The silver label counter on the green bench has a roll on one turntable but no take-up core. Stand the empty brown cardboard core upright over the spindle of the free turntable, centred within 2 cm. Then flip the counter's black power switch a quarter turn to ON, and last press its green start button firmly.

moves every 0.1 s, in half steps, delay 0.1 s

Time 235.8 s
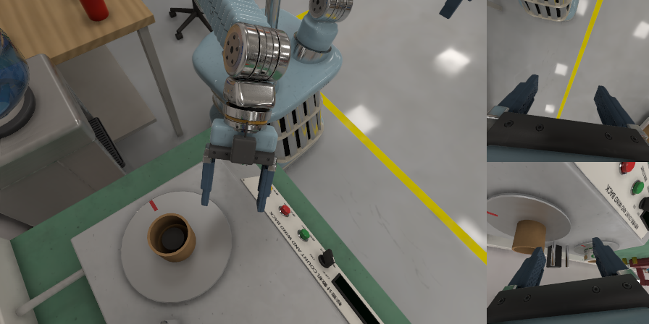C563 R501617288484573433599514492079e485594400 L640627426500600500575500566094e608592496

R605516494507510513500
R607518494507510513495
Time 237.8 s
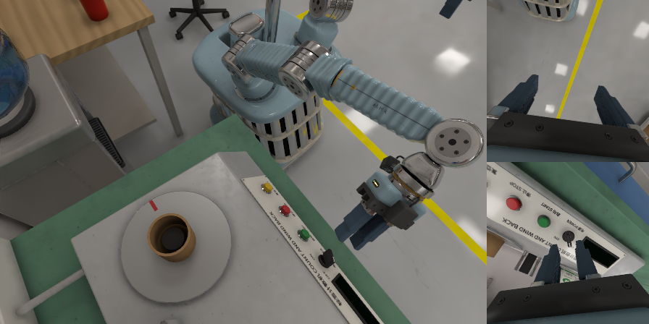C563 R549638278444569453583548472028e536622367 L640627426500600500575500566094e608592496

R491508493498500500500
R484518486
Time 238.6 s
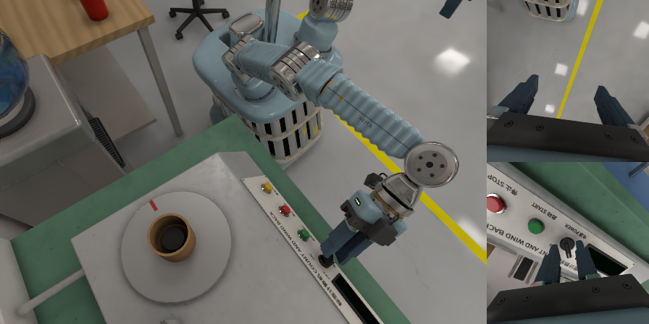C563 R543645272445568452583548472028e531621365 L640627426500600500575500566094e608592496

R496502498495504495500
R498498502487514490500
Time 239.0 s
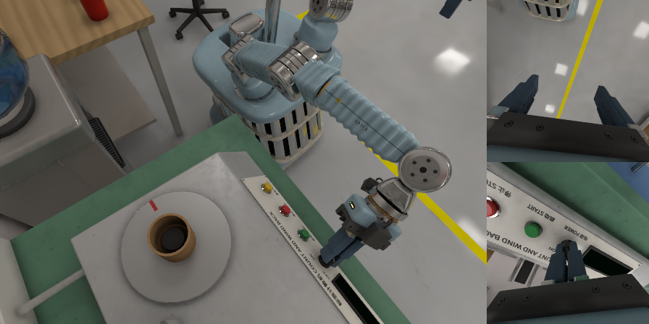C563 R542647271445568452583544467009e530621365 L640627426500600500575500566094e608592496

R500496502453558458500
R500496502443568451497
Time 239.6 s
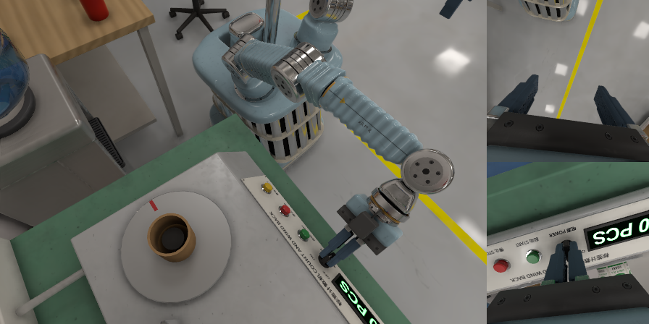C563 R542647271443567453544476413010e532622365 L640627426500600500575500566094e608592496

R502496502456550461500
R502496502467536470500
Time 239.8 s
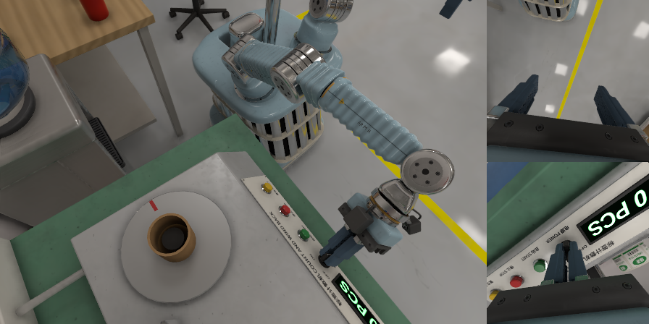C563 R542647271443567453526461412010e532622365 L640627426500600500575500566094e608592496

R502496502478522479500
R502496502487510488500
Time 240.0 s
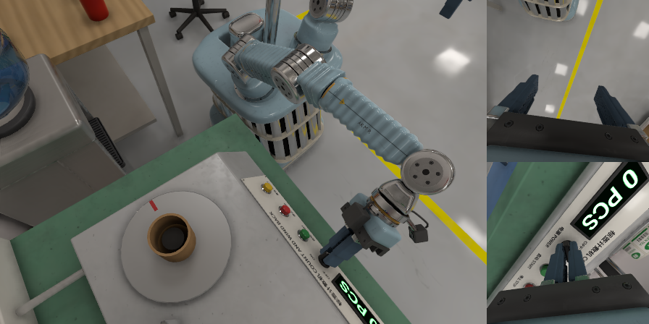C563 R542647271443568453509449415010e532622365 L640627426500600500575500566094e608592496

hold
hold
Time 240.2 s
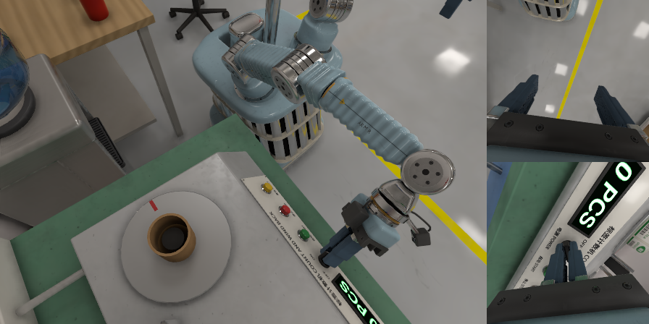C563 R542647271443568453503445416010e532622365 L640627426500600500575500566094e608592496

hold
R502496502496500496514
R504494504
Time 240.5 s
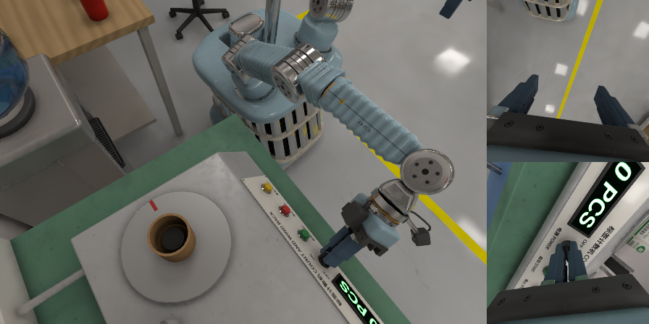C563 R542647271443568453503445417010e532622365 L640627426500600500575500566094e608592496

R509486509
R513480512
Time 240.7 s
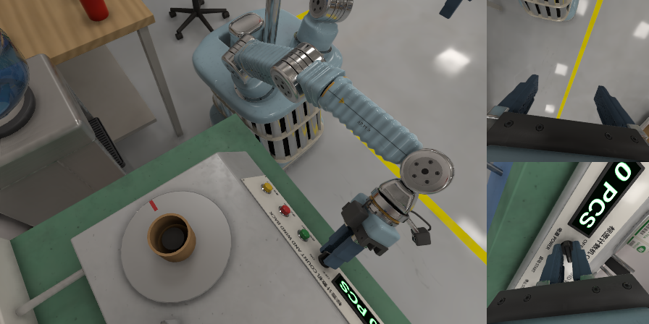C563 R542647271444568453502444417024e532622365 L640627426500600500575500566094e608592496

R512476520
R503476529
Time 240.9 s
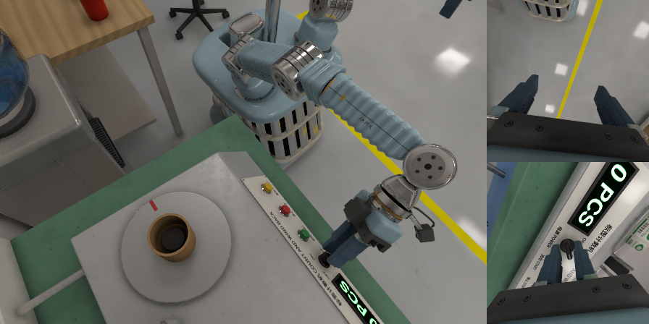C563 R543645272445568452502444417024e532621366 L640627426500600500575500566094e608592496

R482480548
R461492562500500500476
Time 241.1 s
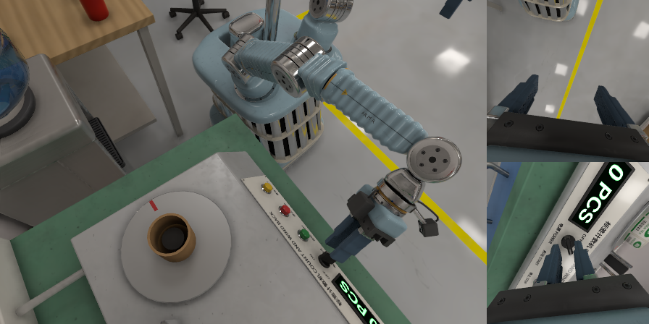C563 R544643275445568452502444417024e531619367 L640627426500600500575500566094e608592496

R452508551
R457520525
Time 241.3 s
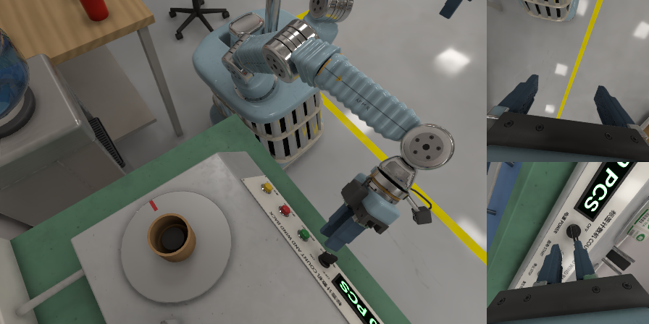C563 R541642281445568452502443418019e525611373 L640627426500600500575500566094e608592496

R468524502
R478518495
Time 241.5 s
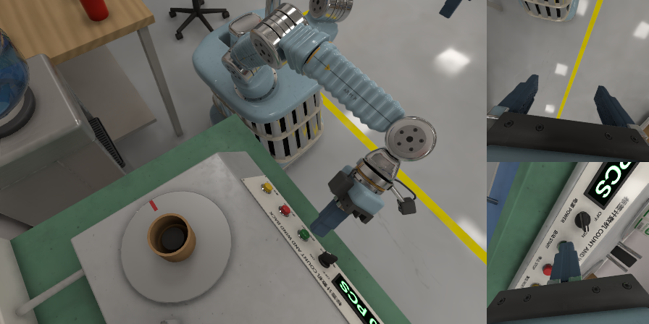C563 R536644283445568452502443418000e520607375 L640627426500600500575500566094e608592496

R487512494
R487510494
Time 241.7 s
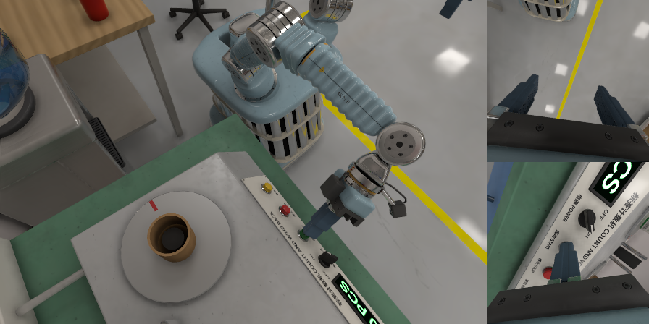C563 R534647283445568452502444417000e519607375 L640627426500600500575500566094e608592496

R485514492
R483516492
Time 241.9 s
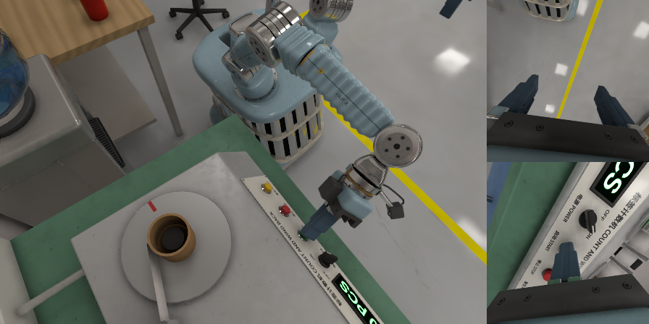C563 R533647282445568452502443418000e518607375 L640627426500600500575500566094e608592496

R483516490
hold
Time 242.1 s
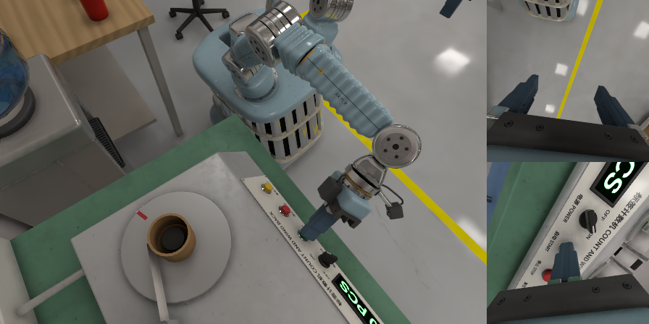C563 R533647282445568451502443418000e518607375 L640627427500600500575500566094e608592496

hold
hold
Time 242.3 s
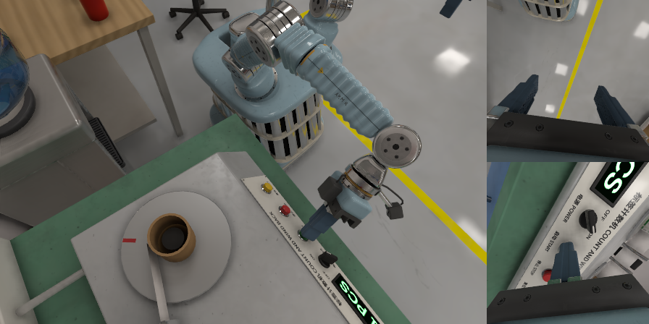C563 R533647282445568452503443418000e518607375 L640628427500600500575500566094e608592496

R492504497
R505490507
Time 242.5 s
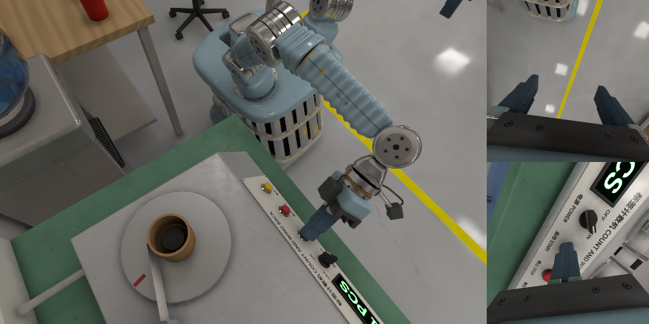C563 R533647282444568452502443418000e518607375 L640628427500600500575500566094e608592496

R528462521
R548436536
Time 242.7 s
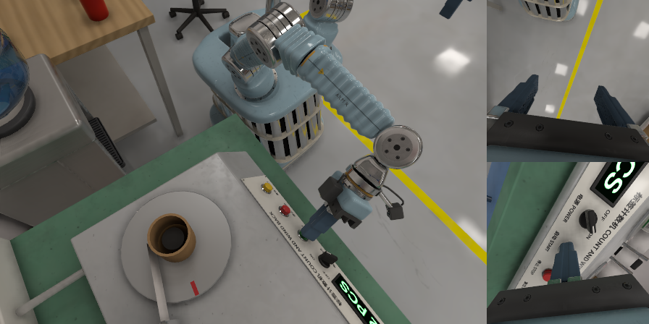C563 R534647283444568452502444417000e519607375 L640628426500600500575500566094e608592496

R561422543
R559424543
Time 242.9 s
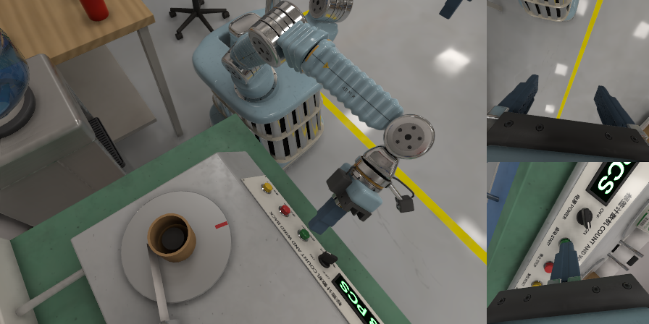C563 R538641286445568452502444417000e521606377 L639627426500600500575500566094e608592496

R548438536
R533456526
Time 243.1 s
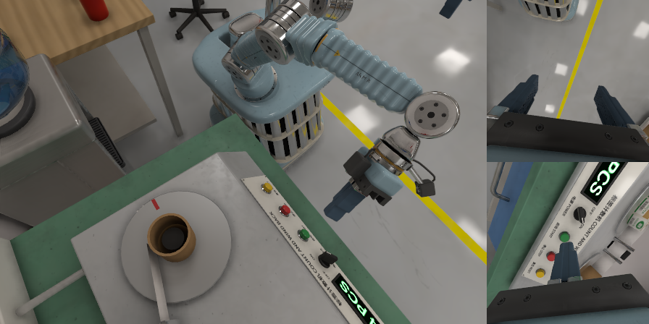C563 R544634290445568452502444417000e524606378 L640627426500600500575500566094e608592496

R517478512
hold
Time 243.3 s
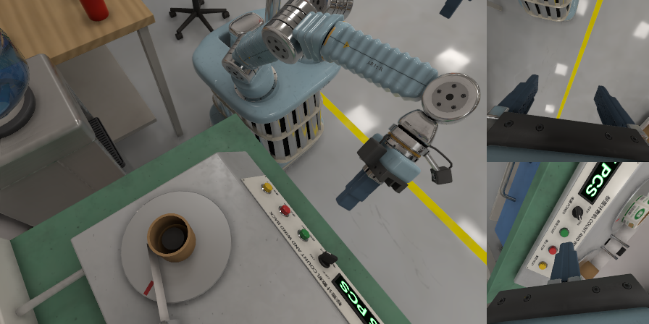C563 R548629293445568452502444417000e527607379 L640627426500600500575500566094e608592496

hold
R498498502
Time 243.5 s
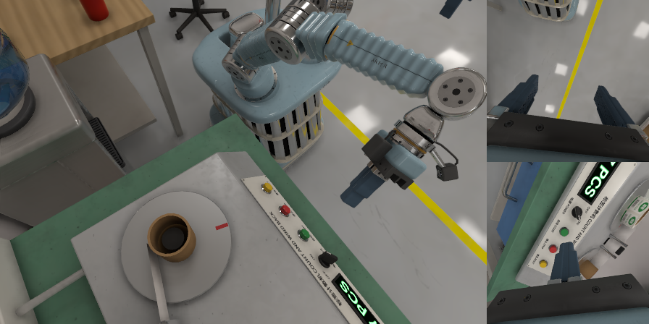C563 R549628293445568452502444417000e528607379 L640627426500600500575500566094e608592496

hold
hold
